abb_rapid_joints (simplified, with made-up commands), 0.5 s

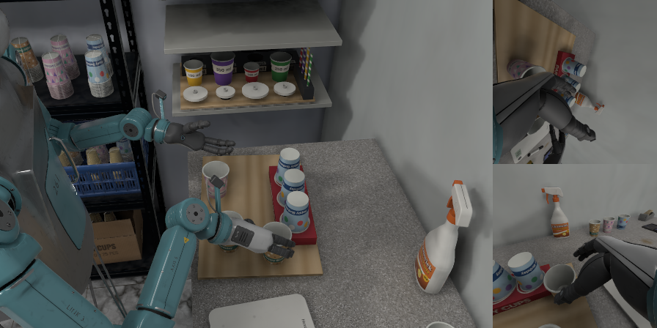R joints 31 31 -49 114 -7 -83 122, 526 -160 1036, 57 40 -72, 58 -81 1, 88, tips 15 -4 125, 21 98 126, 4 99 126. L joints 2 23 -19 121 31 -30 149, 488 107 1135, 60 -67 43, -58 0 81, 88, tips 15 5 124, 21 -98 125, 4 -98 125. Torso joints 437. Base. Camera 263 -728 1812, 25 70 -67, 94 -33 1
T_ROB_R: MoveAbsJ [30.6,31.0,-49.0,114.3,-7.5,-82.6,122.0], v10, fine, tool0;
T_ROB_R: g_MoveTo 87.9;
T_ROB_R: Set_thumb [14.9,-4.4,124.8];
T_ROB_R: Set_index [21.3,98.4,125.6];
T_ROB_R: Set_middle [4.0,98.6,125.6];
T_ROB_L: MoveAbsJ [2.2,22.6,-18.8,120.7,31.2,-29.7,148.9], v10, fine, tool0;
T_ROB_L: g_MoveTo 88.3;
T_ROB_L: Set_thumb [14.8,5.2,124.4];
T_ROB_L: Set_index [21.4,-97.9,125.2];
T_ROB_L: Set_middle [4.2,-98.3,125.1];
Set_torso [437.2];
Set_base [0.0,0.0,0.0];

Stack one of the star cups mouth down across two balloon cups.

T_ROB_R: MoveAbsJ [31.5,26.2,-51.7,102.8,-11.0,-75.5,124.6], v150, fine, tool0;
T_ROB_R: g_MoveTo 80.7;
T_ROB_R: Set_thumb [14.9,-1.5,124.8];
T_ROB_R: Set_index [21.3,94.5,125.6];
T_ROB_R: Set_middle [4.0,94.6,125.6];
T_ROB_L: g_MoveTo 88.2;
T_ROB_L: Set_thumb [14.9,5.1,124.4];
T_ROB_L: Set_index [21.3,-98.1,125.2];
T_ROB_L: Set_middle [4.2,-97.8,125.0];
